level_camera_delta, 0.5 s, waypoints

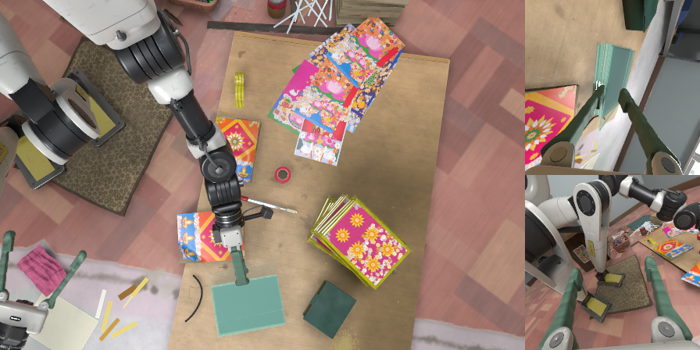R -442 833 -34, 26 14 95, 88 36 -30, 124. L -57 1052 -113, 15 53 -83, 10 -85 -52, 26. Camera 1138, 0 99 13, 100 0 0

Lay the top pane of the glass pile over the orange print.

R500500500 L501472499485500497499
